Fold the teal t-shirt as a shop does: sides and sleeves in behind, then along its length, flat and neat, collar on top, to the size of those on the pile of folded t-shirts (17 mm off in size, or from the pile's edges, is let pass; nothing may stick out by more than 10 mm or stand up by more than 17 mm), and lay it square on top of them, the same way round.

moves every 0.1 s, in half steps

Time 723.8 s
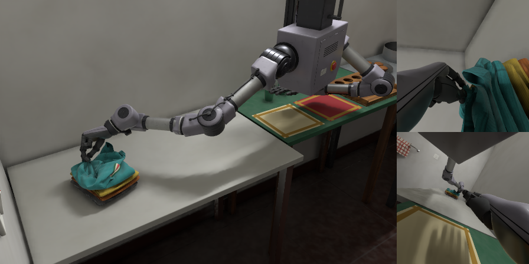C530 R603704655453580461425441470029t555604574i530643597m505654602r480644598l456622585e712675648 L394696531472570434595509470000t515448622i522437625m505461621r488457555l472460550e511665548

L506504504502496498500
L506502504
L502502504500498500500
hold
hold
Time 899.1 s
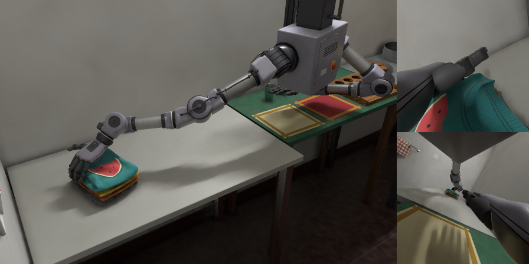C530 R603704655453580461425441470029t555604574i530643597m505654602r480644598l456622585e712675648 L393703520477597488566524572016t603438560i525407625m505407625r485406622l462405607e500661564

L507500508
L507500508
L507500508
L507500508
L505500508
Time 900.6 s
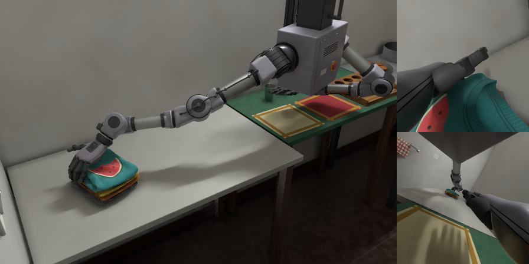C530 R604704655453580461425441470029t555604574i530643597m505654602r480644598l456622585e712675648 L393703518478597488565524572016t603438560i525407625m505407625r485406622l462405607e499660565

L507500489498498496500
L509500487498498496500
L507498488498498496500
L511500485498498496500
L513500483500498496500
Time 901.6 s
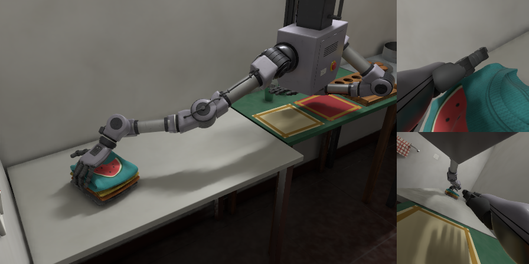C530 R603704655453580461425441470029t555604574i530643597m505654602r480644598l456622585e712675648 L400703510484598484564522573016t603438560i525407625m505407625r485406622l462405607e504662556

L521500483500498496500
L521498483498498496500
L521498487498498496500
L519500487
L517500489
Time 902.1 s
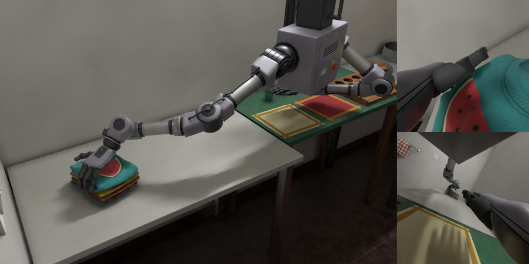C530 R603704655453580461425441470029t555604574i530643597m505654602r480644598l456622585e712675648 L406703506487598483564521574016t603438560i525407625m505407625r485406622l462405607e509660546

L512500495
L508500501
L507500508
L507500508
L507500508
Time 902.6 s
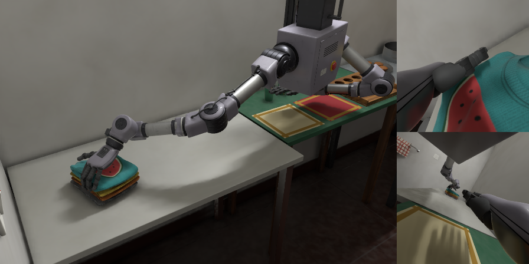C530 R603704655453580461425441470029t555604574i530643597m505654602r480644598l456622585e712675648 L408703507487598483564521574016t603438560i525407625m505407625r485406622l462405607e513657540

L507500508
L507498508
L507500508
L507500508
L504500506
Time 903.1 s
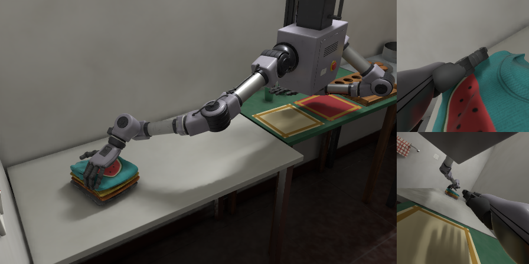C530 R603704655453580461425441470029t555604574i530643597m505654602r480644598l456622585e712675648 L410703509487598483564521574016t603438560i525407625m505407625r485406622l462405607e515654537

L502500504
hold
hold
L493498492
L489498487
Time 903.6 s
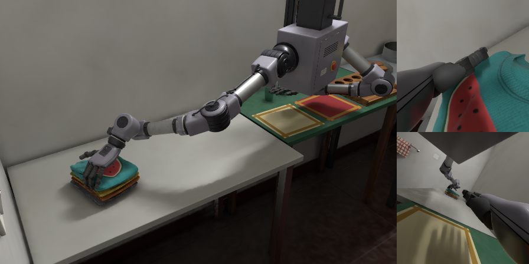C530 R603704655453580461425441470029t555604574i530643597m505654602r480644598l456622585e712675648 L409703508487598483564521574016t603438560i525407625m505407625r485406622l462405607e515654537

L487498485
L489496489500498500500
L493496492500496500500
L496494498498494500500
L498490500498494500500
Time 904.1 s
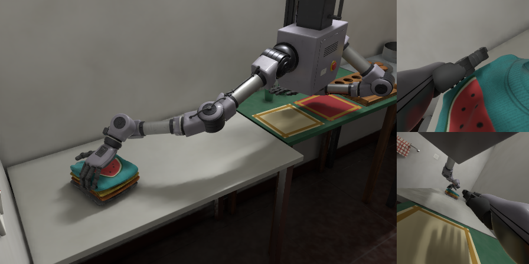C530 R603704655453580461425441470029t555604574i530643597m505654602r480644598l456622585e712675648 L407702506488598483561521576016t603438560i525407625m505407625r485406622l462405607e511658543

L498484500500494500500
L498480498500494500500
L498476500500494500500
L498476502500494500500
L498474502500494500500
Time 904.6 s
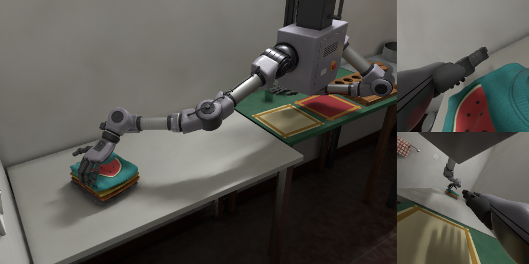C530 R603704655453580461425441470029t555604574i530643597m505654602r480644598l456622585e712675648 L407696506489598482557521579016t603438560i525407625m505407625r485406622l462405607e509658545

L498474504500494500500
L496472504500494500500
L496474504
L496478504500496498500
L498486502
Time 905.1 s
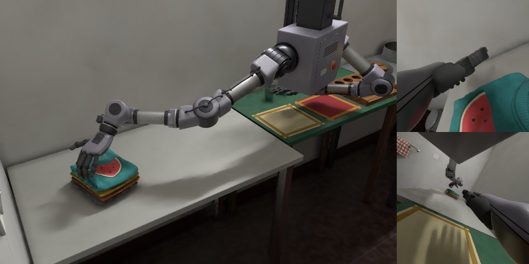C530 R603704655453580461425441470029t555604574i530643597m505654602r480644598l456622585e712675648 L406690507490598482554520582016t603438560i525407625m505407625r485406622l462405607e506656548

L500496502
hold
hold
L502498502500496502500
L506498504500492502500
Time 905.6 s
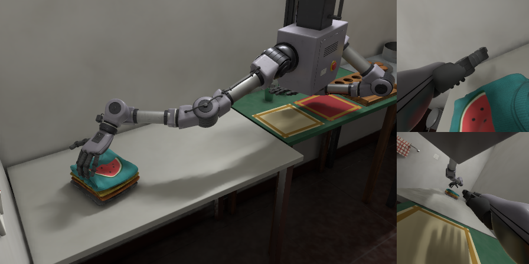C530 R603704655453580461425441470029t555604574i530643597m505654602r480644598l456622585e712675648 L406689508490598482552521583016t603438560i525407625m505407625r485406622l462405607e506656549

L508498503502490502500
L510498503502490502500
L510496505502488502500
L512498505502486502500
L510498505502486502500
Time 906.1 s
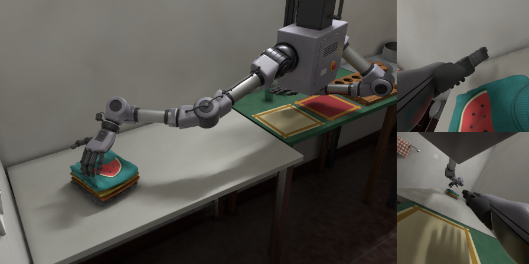C530 R603704655453580461425441470029t555604574i530643597m505654602r480644598l456622585e712675648 L409689509490598482542520588016t603438560i525407625m505407625r485406622l462405607e507656548

L512498505502486502500
L512498505502486502500
L514498505502486502500
L512496507504484502500
L514496505504482502500
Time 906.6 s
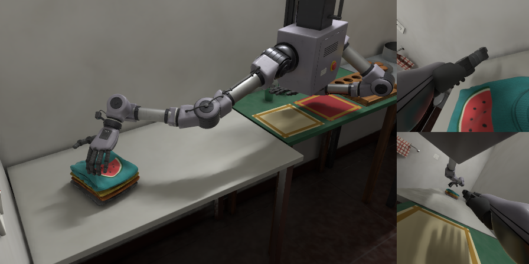C530 R603704655453580461425441470029t555604574i530643597m505654602r480644598l456622585e712675648 L412688510490598483529519594016t603438560i525407625m505407625r485406622l462405607e507657547

L514498505504482502500
L514498505502484502500
L514498505502484502500
L514498505502482504500
L514498505504480504500
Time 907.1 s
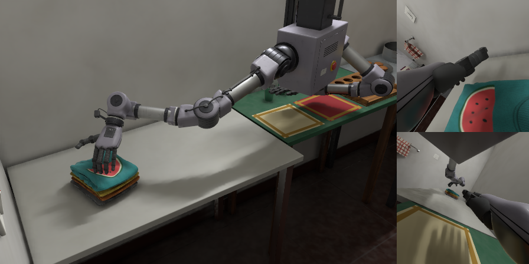C530 R603704655453580461425441470029t555604574i530643597m505654602r480644598l456622585e712675648 L416687512490598484514517598016t603438560i525407625m505407625r485406622l462405607e506657548

L514498505504480502500
L514500503504482502500
L514500503502482502500
L516500503502480504500
L516500505502478504500
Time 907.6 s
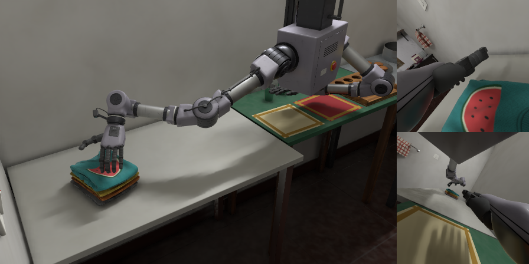C530 R603704655453580461425441470029t555604574i530643597m505654602r480644598l456622585e712675648 L420687513489598485496514599016t603438560i525407625m505407625r485406622l462405607e505658550

L516500505504478504500
L516500505504476504500
L516500501502476504500
L516500501502476504500
L518500501502478506500
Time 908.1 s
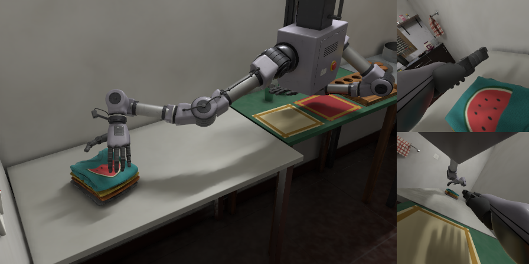C530 R603704655453580461425441470029t555604574i530643597m505654602r480644598l456622585e712675648 L424687513488598486474511596016t603438560i525407625m505407625r485406622l462405607e504658553

L518500501502478506500
L518500499502476504500
L516502501504476504500
L514500503504478504500
L516500501502478504500
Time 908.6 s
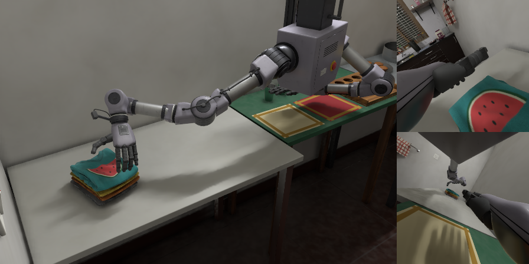C530 R603704655453580461425441470029t555604574i530643597m505654602r480644598l456622585e712675648 L428687514487598486455507589016t603438560i525407625m505407625r485406622l462405607e504657553

L516502501502478504500
L512502501502478504500
L510502501504478506500
L510500501504478506500
L510500501502480504500
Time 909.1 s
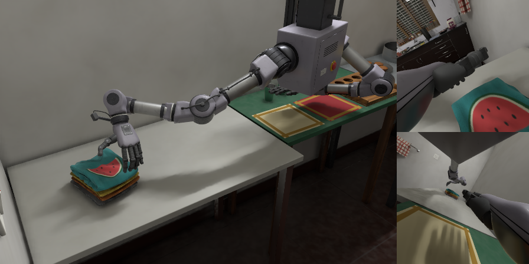C530 R603704655453580461425441470029t555604574i530643597m505654602r480644598l456622585e712675648 L431687514485598486438502578016t603438560i525407625m505407625r485406622l462405607e502657554

L508502501502480504500
L504506504502486502500
L502506502500492500500
L504512502
L504518504
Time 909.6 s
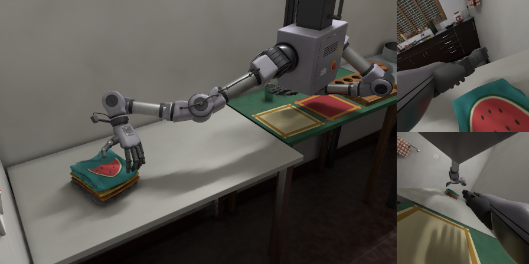C530 R603704655453580461425441470029t555604574i530643597m505654602r480644598l456622585e712675648 L432689514485598485431500572016t603438560i525407625m505407625r485406622l462405607e501656557

L504524504
L502526504
L500528504
L500528504
L500526502
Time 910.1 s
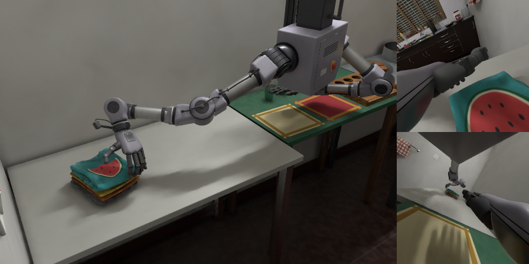C530 R603704655453580461425441470029t555604574i530643597m505654602r480644598l456622585e712675648 L433696515485598485431501573016t603438560i525407625m505407625r485406622l462405607e502659557

L500522502
L500512500
L500504500
hold
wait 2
L498500502
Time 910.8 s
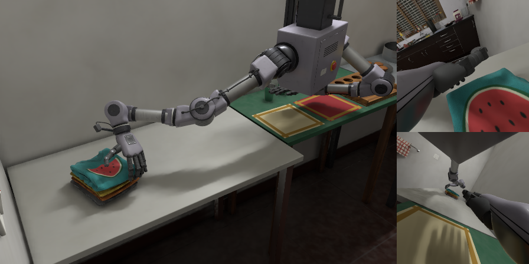C530 R603704655453580461425441470029t555604574i530643597m505654602r480644598l456622585e712675648 L433699516485598485431501572016t603438560i525407625m505407625r485406622l462405607e502660557

L496500504
L494500504
L494500504
L494500506
L494500506
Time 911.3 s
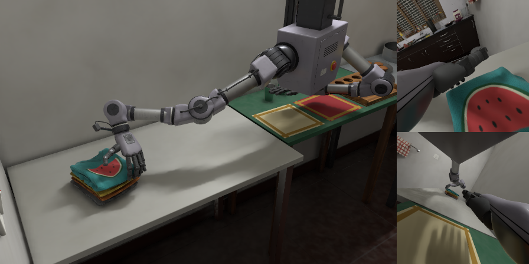C530 R603704655453580461425441470029t555604574i530643597m505654602r480644598l456622585e712675648 L431699517485598485431500573016t603438560i525407625m505407625r485406622l462405607e501660560

L494500506
L494500506
L494500504
L494500504
L494500504
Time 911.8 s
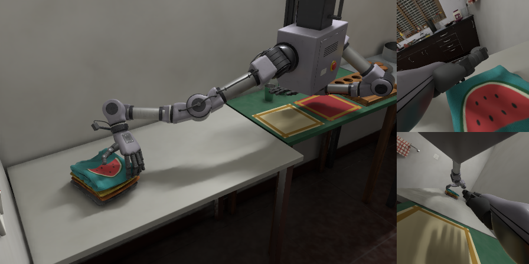C530 R603704655453580461425441470029t555604574i530643597m505654602r480644598l456622585e712675648 L430699518485598485431500572016t603438560i525407625m505407625r485406622l462405607e499659564

L496500504
L498500502
hold
hold
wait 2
L498500500
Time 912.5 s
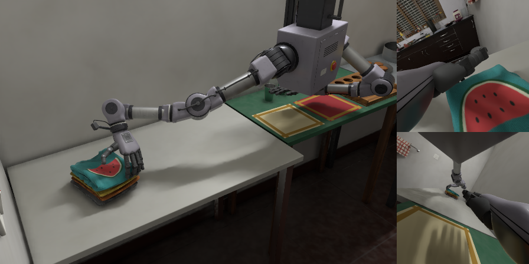C530 R603704655453580461425441470029t555604574i530643597m505654602r480644598l456622585e712675648 L429699519485598485431501572016t603438560i525407625m505407625r485406622l462405607e498659565

L498500502
L496500504
L496500504
L496500504
L496500502
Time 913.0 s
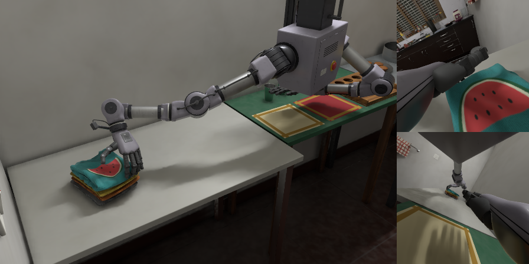C530 R603704655453580461425441470029t555604574i530643597m505654602r480644598l456622585e712675648 L429699519485598485431501573016t603438560i525407625m505407625r485406622l462405607e497658567

L496500502
hold
hold
hold
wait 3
L504498496
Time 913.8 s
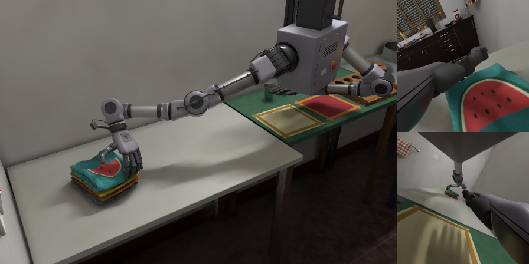C530 R603704655453580461425441470029t555604574i530643597m505654602r480644598l456622585e712675648 L428699520485598485431500573016t603438560i525407625m505407625r485406622l462405607e497658568

L509498491
L513498489
L513498489
L507496491
L504492496
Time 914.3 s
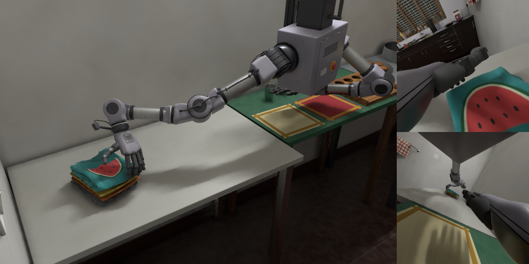C530 R604704655453580461425441470029t555604574i530643597m505654602r480644598l456622585e712675648 L431698517485598485431501573016t603438560i525407625m505407625r485406622l462405607e500660562

L502490498
L502486496
L500482496
L500478496
L498476496
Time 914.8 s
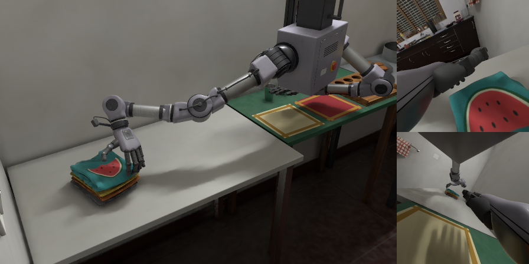C530 R603704655453580461425441470029t555604574i530643597m505654602r480644598l456622585e712675648 L431693516485598485431500572016t603438560i525407625m505407625r485406622l462405607e500658560

L498476496
L496476496
L496476496
L494478496
L494478496
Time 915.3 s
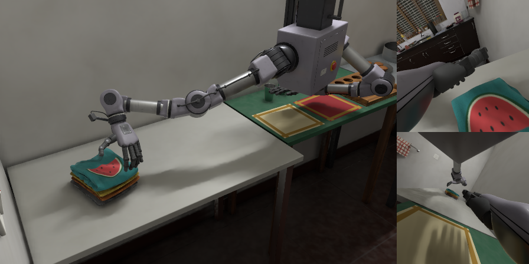C530 R603704655453580461425441470029t555604574i530643597m505654602r480644598l456622585e712675648 L430687515485598485431500573016t603438560i525407625m505407625r485406622l462405607e498655562

L494480498502502502500
L492482499504502504500
L492482495504504506500
L490482497504504506500
L488478495506506506500
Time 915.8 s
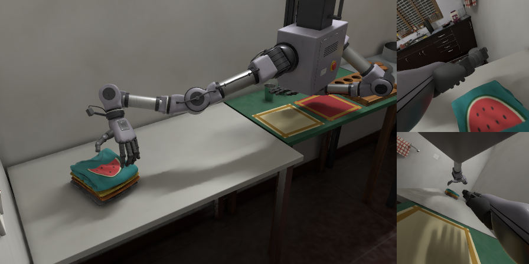C530 R603704655453580461425441470029t555604574i530643597m505654602r480644598l456622585e712675648 L427682515481598490433495574016t603438560i525407625m505407625r485406622l462405607e497652562

L488476495506506506500
L488474495507506508500
L488474495507506508500
L488474493507506508500
L488472493507506508500
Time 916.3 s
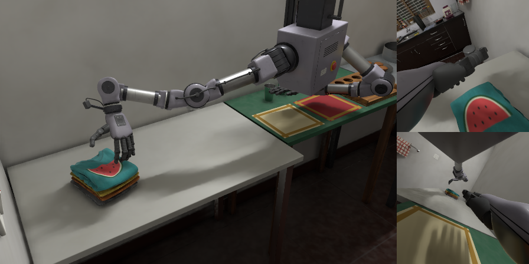C530 R603704655453580461425441470029t555604574i530643597m505654602r480644598l456622585e712675648 L424676513475597497438486577016t603438560i525407625m505407625r485406622l462405607e495647562

L488470493507506508500
L489470491509506507500
L489470491509508509500
L491470489507508510500
L491472489505508510500
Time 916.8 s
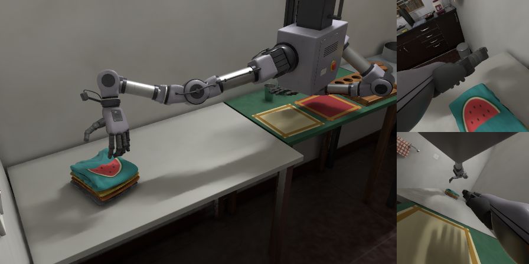C530 R603704655453580461425441470029t555604574i530643597m505654602r480644598l456622585e712675648 L421668511468594505445477580016t603438560i525407625m505407625r485406622l462405607e495642560

L491470489507506510500
L491470491507506510500
L491472491507506508500
L493472488505508508500
L495474488505506510500
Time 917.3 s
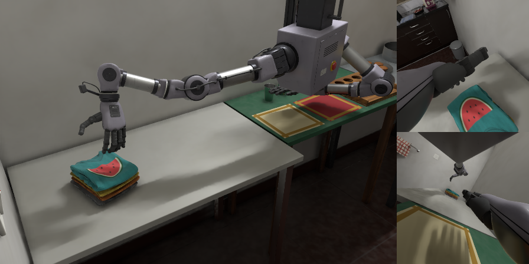C530 R603704655453579461425441470029t555604574i530643597m505654602r480644598l456622585e712675648 L419660509461591512452468582016t603438560i525407625m505407625r485406622l462405607e495636559

L497474486505506510500
L497476486507506508500
L495476488505506508500
L495478490505504508500
L499480490503504508500
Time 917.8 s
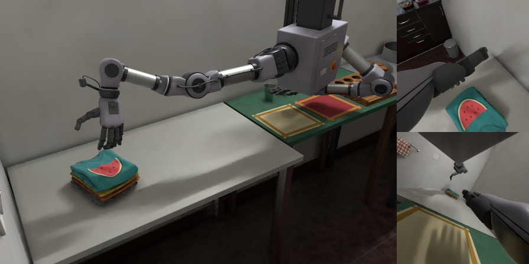C530 R603704655453580461425441470029t555604574i530643597m505654602r480644598l456622585e712675648 L418654506455587518458461582016t603438560i525407625m505407625r485406622l462405607e496633557

L499482490502504506500
L499484490502504506500
L498488494504504506500
L500492494
hold
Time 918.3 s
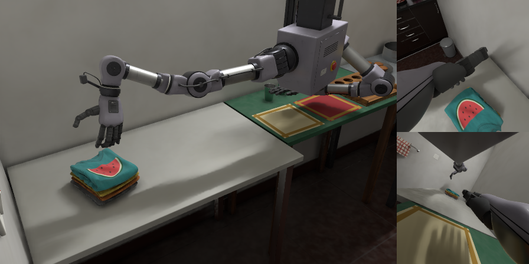C530 R603704655453580461425441470029t555604574i530643597m505654602r480644598l456622585e712675648 L417651504452585521462458583016t603438560i525407625m505407625r485406622l462405607e496631555

hold
hold
hold
Lt494490504i502479494m500474498r497472493l497488493
Lt478473510i505454476m500444481r495450477l494472477
Lt457461513i505455473m500450481l494475480
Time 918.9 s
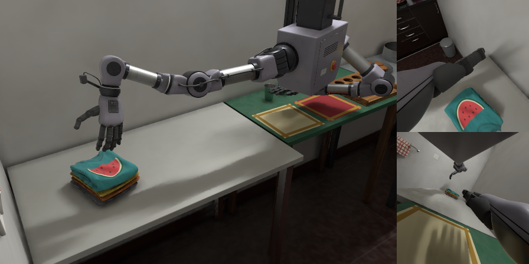C530 R603704655453580461425441470029t555604574i530643597m505654602r480644598l456622585e712675648 L417651504452585521462458583031t597428565i527385619m505379623r482378615l459394600e496631555

Lt460469510i503474480m500469481
Li501492491m500489490r499494494
Li500497497m500496495
Lt495498500i500498498m500497496l500499499
Lm500498497
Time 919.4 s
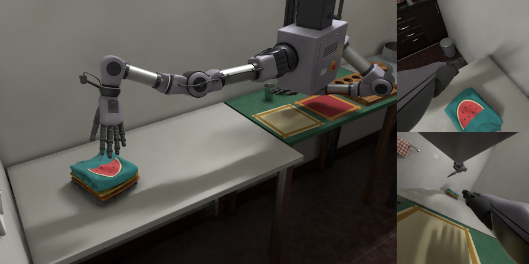C530 R603704655453580461425441470029t555604574i530643597m505654602r480644598l456622585e712675648 L417651504452585521462458583029t556396575i530357597m505348604r480355598l456378585e496631555

Lm500497497
hold
L498502500496502500500
L496502500494504500500m500499498
Lm500500499
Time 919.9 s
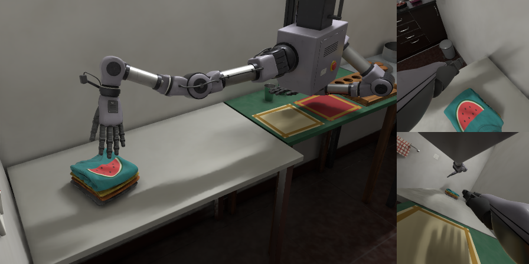C530 R603704655453580461425441470029t555604574i530643597m505654602r480644598l456622585e712675648 L417651504452586520464460584030t555396574i530357597m505346601r480355598l456377585e497632554

L498500500m500501501
Lm500501501
hold
hold
L498502502
L496506504
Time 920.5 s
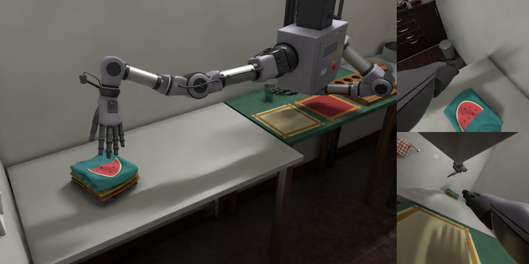C530 R603704655453580461425441470029t555604574i530643597m505654602r480644598l456622585e712675648 L416651505452586520464460584029t555396574i530357597m505347602r480355598l456377585e497632555

L494508506
L494508506
L492510507
L492510507
L493510509
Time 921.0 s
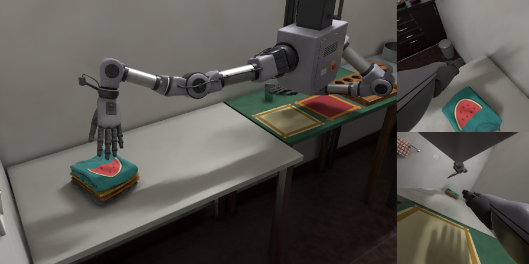C530 R603704655453580461425441470029t555604574i530643597m505654602r480644598l456622585e712675648 L415654506452586520464460584029t555396574i530357597m505347602r480355598l456377585e496633556

L493510509
L491512509
L490512507
L493512509
L493510509
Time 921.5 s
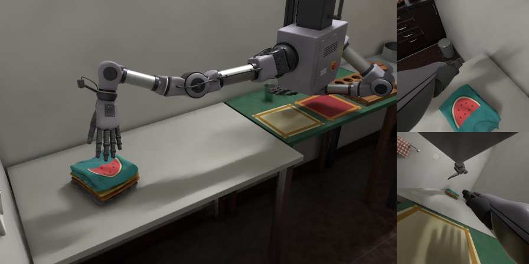C530 R603704655453580461425441470029t555604574i530643597m505654602r480644598l456622585e712675648 L413657508452586520464460584029t555396574i530357597m505347602r480355598l456377585e495633558

L492510507
L491510509
L492510507
L494508506
L494508504
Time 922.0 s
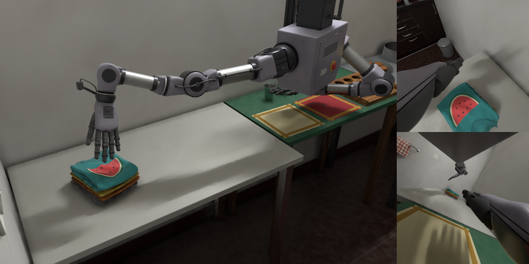C530 R603704655453580461425441470029t555604574i530643597m505654602r480644598l456622585e712675648 L411659510452586520464460584029t555396574i530357597m505347602r480355598l456377585e494633560

L496506504
hold
L500500500
hold
hold
hold
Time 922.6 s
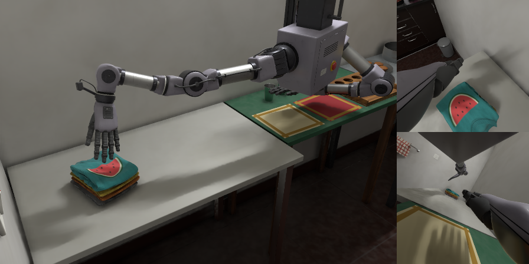C530 R603704655453580461425441470029t555604574i530643597m505654602r480644598l456622585e712675648 L410660511452586520464460584029t555396574i530357597m505347602r480355598l456377585e494632561

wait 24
L496502500496502500500
L492504501490506501500
L490506501488508499500
L490508501486510499500
L490508501486510499500
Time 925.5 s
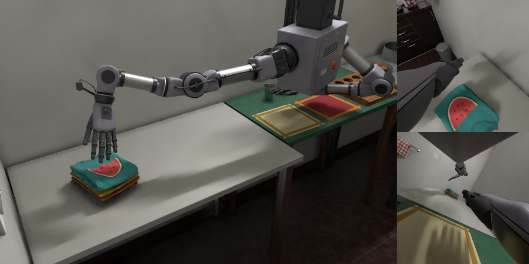C530 R603704655453580461425441470029t555604574i530643597m505654602r480644598l456622585e712675648 L409661511454587516468467589029t555396574i530357597m505347602r480355598l456377585e494635561

L490510501484512499500
L488510503484512499500
L486512503482514499500
L486512505482514499500
L486514507482514499500
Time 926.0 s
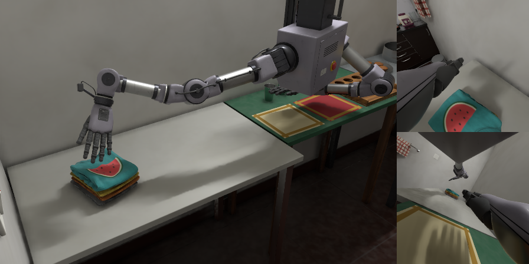C530 R603704655453580461425441470029t555604574i530643597m505654602r480644598l456622585e712675648 L406664511456590507479482596029t555396574i530357597m505347602r480355598l456377585e495642560

L489516509482516497500
L487518509482518497500
L489520511482518495500
L489522513482518495500
L489526515482518495500
